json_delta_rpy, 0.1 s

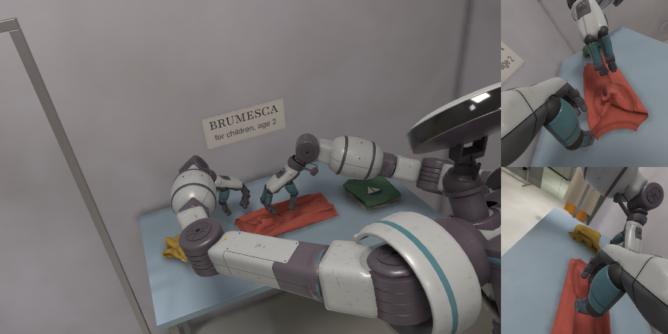R 764 114 104, -1 -1 -100, 32 95 -1, 48, tips 21 24 153, 30 92 154, 6 92 154. L 891 250 84, 0 -3 -100, -12 99 -3, 48, tips 21 -24 153, 30 -92 154, 6 -92 155. Base. Camera -309 608 1030, 80 -29 -53, -42 -90 -13

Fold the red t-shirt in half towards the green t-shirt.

{"right": {"position": {"x": 0.4, "y": 4.3, "z": -0.4}, "rotation": {"roll": 0.1, "pitch": -0.2, "yaw": 1.1}}, "left": {"position": {"x": 0.4, "y": 0.4, "z": -1.4}, "rotation": {"roll": -0.2, "pitch": 0.1, "yaw": -1.1}}}
